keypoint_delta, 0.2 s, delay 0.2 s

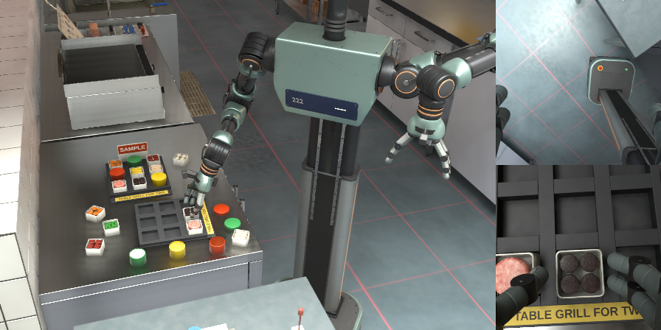R -175 1166 1522, -40 91 -9, -24 -1 97, 55, tips 0 -37 146, 12 35 147, -12 35 147. L 457 784 1215, 0 100 0, -91 0 40, 126, tips 0 75 145, 12 -74 147, -12 -74 147. Base. Camera 1226, 1 55 84, 100 -2 0

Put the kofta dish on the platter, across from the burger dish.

R432483451488499506508499519t500498500i500502500m500502500 L500500500 B500500500
